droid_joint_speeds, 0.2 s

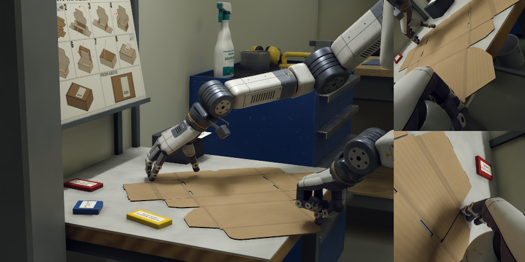R joints 45 9 -67 67 17 -54 9, 631 -12 21, 21 -34 -92, 73 68 -9, 96, tips 15 -12 123, 21 108 123, 4 106 126, -12 107 122, -28 104 102. L joints -52 22 -10 130 18 -31 -18, 218 154 11, 12 -7 -99, -84 53 -14, 0, tips 21 -44 80, 17 -48 125, 6 -43 74, -10 -41 66, -22 -39 59. Torso joints 803. Base. Camera -64 1410 477, 40 -89 -22, -91 -41 1

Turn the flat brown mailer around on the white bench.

[-0.15, 0.32, 0.05, 0.44, -0.04, -0.14, 0.09, 0.00, 0.000, 0.000, 0.000, 0.000, 0.000, 0.000, 0.000, 0.000, 0.000, 0.000, 0.000, 0.000, 0.000, 0.000, 0.000, -0.03, 0.27, 0.09, -0.02, 0.21, 0.11, 0.03, 1.00, 0.000, 0.000, 0.000, 0.000, 0.000, 0.000, 0.000, 0.000, 0.000, 0.000, 0.000, 0.000, 0.000, 0.000, 0.000, 0.000, 0.000, 0.000, 0.00]
